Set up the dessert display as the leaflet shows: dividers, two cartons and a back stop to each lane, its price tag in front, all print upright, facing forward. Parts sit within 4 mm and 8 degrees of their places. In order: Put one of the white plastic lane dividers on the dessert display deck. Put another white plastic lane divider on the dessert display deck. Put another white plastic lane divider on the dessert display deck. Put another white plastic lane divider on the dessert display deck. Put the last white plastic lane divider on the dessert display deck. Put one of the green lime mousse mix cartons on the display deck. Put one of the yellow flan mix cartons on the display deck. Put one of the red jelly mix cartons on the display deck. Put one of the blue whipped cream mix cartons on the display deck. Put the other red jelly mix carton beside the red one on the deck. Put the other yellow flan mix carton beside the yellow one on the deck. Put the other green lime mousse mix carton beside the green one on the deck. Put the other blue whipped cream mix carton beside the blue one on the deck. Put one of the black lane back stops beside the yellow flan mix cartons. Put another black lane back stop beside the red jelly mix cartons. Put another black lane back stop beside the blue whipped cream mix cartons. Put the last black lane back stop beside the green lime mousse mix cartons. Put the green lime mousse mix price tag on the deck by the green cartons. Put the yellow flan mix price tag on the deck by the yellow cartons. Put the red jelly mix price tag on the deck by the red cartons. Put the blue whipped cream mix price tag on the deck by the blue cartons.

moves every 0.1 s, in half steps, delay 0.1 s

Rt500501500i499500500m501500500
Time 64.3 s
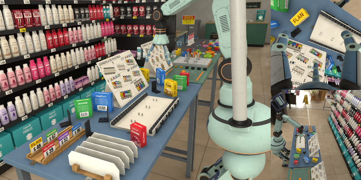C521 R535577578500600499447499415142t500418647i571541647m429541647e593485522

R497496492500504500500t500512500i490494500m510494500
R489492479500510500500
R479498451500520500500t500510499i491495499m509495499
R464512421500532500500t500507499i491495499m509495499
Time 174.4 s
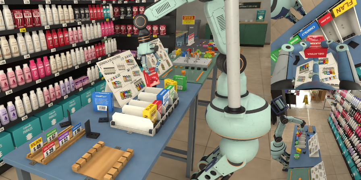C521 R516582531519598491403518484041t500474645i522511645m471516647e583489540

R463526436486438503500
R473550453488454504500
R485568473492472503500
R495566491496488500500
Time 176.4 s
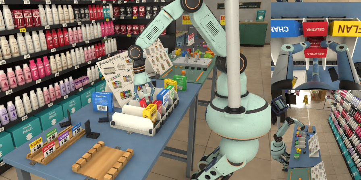C521 R512617518521597488418511444041t500473645i522511645m470516647e564500535

hold
hold
R500502500502500505500
R503506499503500508500t500503499i496501499m509494497
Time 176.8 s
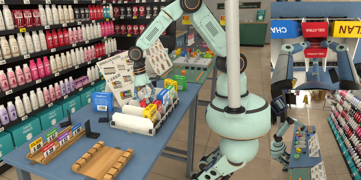C521 R512618517520597488417510444041t500473645i522511645m470516647e564500535

R503504499502500505500t500501500i498500500m503498499
Rt500499500i501501500m499500500
R500500500t500497500i503502500m498501500
Rt500495500i505503500m496502500
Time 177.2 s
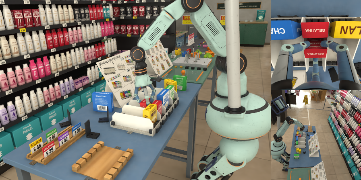C521 R512618517517598489417509445043t500473646i523511645m469517648e565500535

Rt500492501i508506501
Ri506505501m499501499
Rm502500499
hold
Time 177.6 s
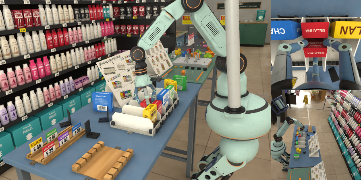C521 R512618517517598489417509445056t500465646i530516646m466519647e565500535

R502490501
R504478500i501501500
R510474495
R514472492
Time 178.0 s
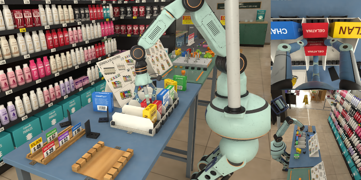C521 R512616517517598489417509445056t500464646i531517646m468518647e566498535

R511464494
R507454503502504501500t500495500i504503500m497502500
R517462533504522500500
R529478563509544499500
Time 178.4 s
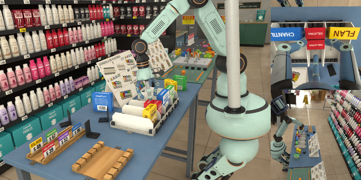C521 R515607517516598490415509447060t500462647i533519646m467519647e574493536

R538490584512560498500
R541496591513566499500
R544500597513568499500
R544500597513570501500
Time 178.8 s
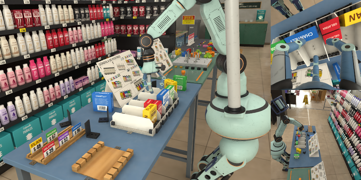C521 R524605535513599491401512490065t500460646i535520646m465520647e584489542

R544500597513570501500
R543502594513568501500
R544502595513570501500
R544500595512570503500
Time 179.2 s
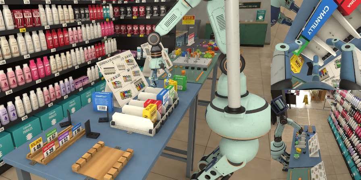C521 R533606556508599494410510543065t500459646i535520646m465520647e592486546

R544500597510568502500
R544502597510568502500
R542502596507570503500
R543502594507570503500
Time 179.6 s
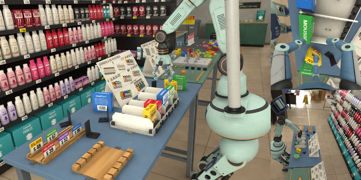C521 R542606574505600496439506579065t500459646i535520646m465520647e596485548

R541504591507566503500
R537506586507560503500
R526512564506546502500
R515518538504528501500
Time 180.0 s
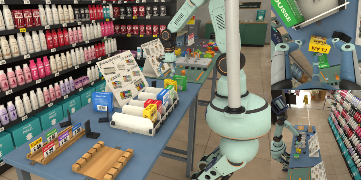C521 R552607596500600499488501599065t500459646i535520646m465520647e597486553

R507514516
R502506505
R500502500502500501500
R500500500
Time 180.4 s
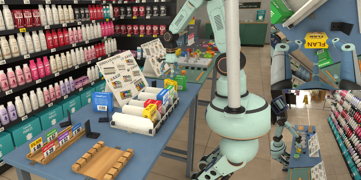C521 R553609599500600500496500600065t500459646i535520646m465520647e596486554

hold
R498502499
R496514500
R495528502
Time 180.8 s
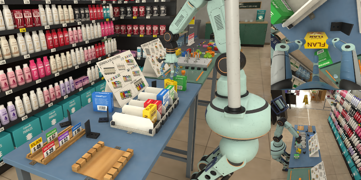C521 R553611599500600500497500600065t500459646i535520646m465520647e596487555

R495536502
R498540499
R500538500
R500532500t500506500i495497500m505497500
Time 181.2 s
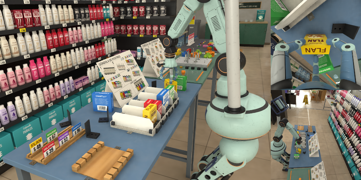C521 R552619599500600500497500600065t500459646i535520646m465520647e591490559

R500520500t500512500i490494500m510494500
Rt500512500i490494500m510494500
Rt500512500i490494500m511494500
Rt500501500i499500500m503498499
